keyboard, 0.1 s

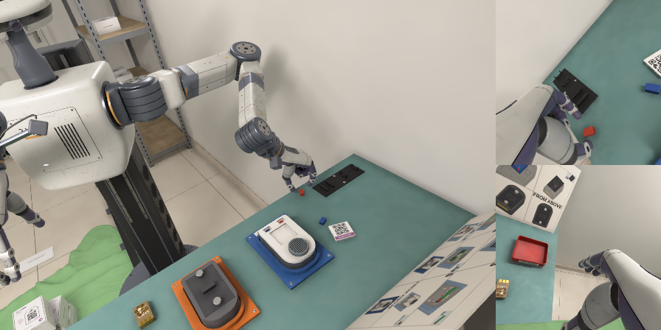R -450 364 348, 0 100 0, 16 0 -99, 96, tips 15 -12 123, 21 106 124, 4 106 125, -13 107 122, -28 104 102. L 49 598 682, 0 100 0, -96 0 -28, 21, tips 15 -22 124, 15 -72 125, 7 -44 74, -10 -40 66, -22 -39 59. Base. Camera 631, -10 59 80, 99 17 0

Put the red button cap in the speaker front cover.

L> f1 e2 x3 thumb 0 -4 0 index 0 3 0
